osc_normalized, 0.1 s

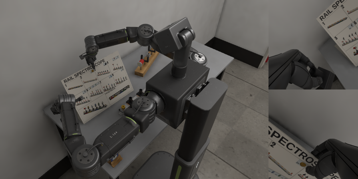R 596 65 250, -26 -4 -97, 95 -22 -24, 13, tips 12 26 104, 20 51 106, 4 52 105, -9 36 48, -18 34 44. L 443 395 229, 1 0 -100, -100 0 -1, 9, tips 15 -23 104, 14 -52 106, 5 -38 52, -8 -36 47, -18 -35 43. Base. Camera -297 689 1113, 47 -53 -71, -75 -66 -1

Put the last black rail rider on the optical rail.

[0.002, 0.001, 0.065, 0.000, 0.000, 0.000, -0.07, 0.000, -0.012, 0.000, 0.000, 0.008, 0.000, 0.000, 0.008, 0.001, 0.000, 0.000, 0.000, 0.000, -0.004, 0.008, 0.000, 0.000, 0.000, 0.000, 0.000, 0.000, 1.00, 0.000, 0.000, 0.000, 0.000, 0.000, 0.000, 0.000, 0.000, 0.000, 0.000, 0.000, 0.000, 0.000, 0.000, 0.000, 0.000, 0.000, 0.000]
